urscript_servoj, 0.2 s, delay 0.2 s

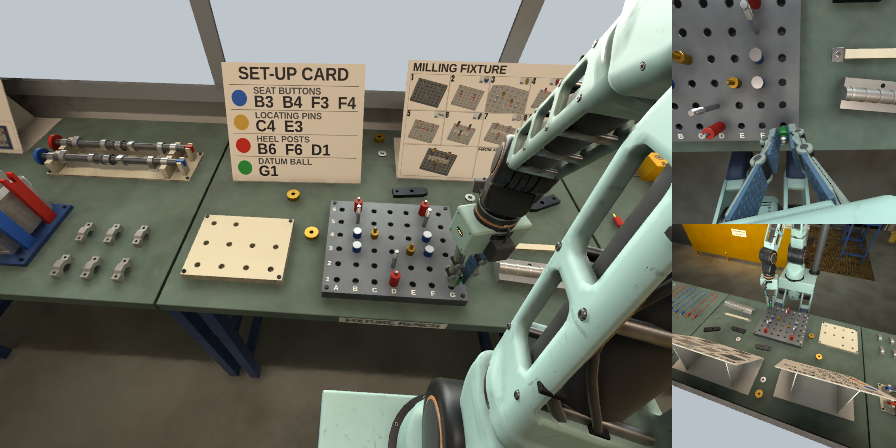R joints 4 7 -12 138 3 35 -32, 328 -84 76, 0 0 -100, 24 -97 0, 16. Torso joints 294. Base. Camera -4 139 625, 63 4 -77, 6 -100 0
servoj([0.0738, 0.1274, -0.2103, 2.4003, 0.0443, 0.6164, -0.5599])
rq_move(225)
set_torso([0.294])
set_base([0.000, 0.000, 0.0000])

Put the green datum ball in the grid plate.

servoj([0.0750, 0.1395, -0.2074, 2.4061, 0.0470, 0.5970, -0.5695])
rq_move(242)
